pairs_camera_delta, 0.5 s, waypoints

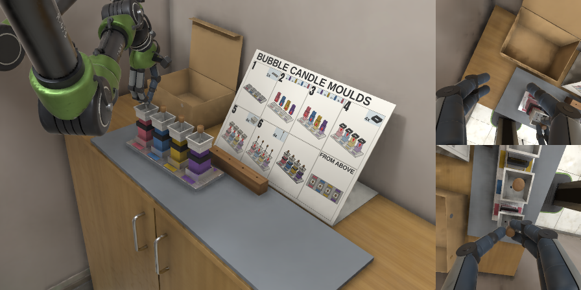R -190 -128 1150, -4 87 50, -50 42 -76, 5, tips 0 -12 145, 12 10 146, -12 11 147. L -232 -288 1250, 10 69 71, 88 27 -38, 62, tips 0 40 145, 12 -39 147, -12 -39 146. Base. Camera 678, 3 -84 -54

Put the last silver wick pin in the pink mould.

R: position x=+4 y=-17 z=-17 rotation rx=+0.3 ry=+0.4 rz=+0.3 grip=+19 thumb thumb_x=+0 thumb_y=-10 thumb_z=+0 index index_x=+0 index_y=+9 index_z=+0 middle middle_x=+0 middle_y=+9 middle_z=+0 | L: position x=+0 y=+0 z=+0 grip=+1 thumb thumb_x=+0 thumb_y=+0 thumb_z=+0 index index_x=+0 index_y=+0 index_z=+0 middle middle_x=+0 middle_y=+0 middle_z=+0 | base forward=+0 left=+0 turn_left=+0.0
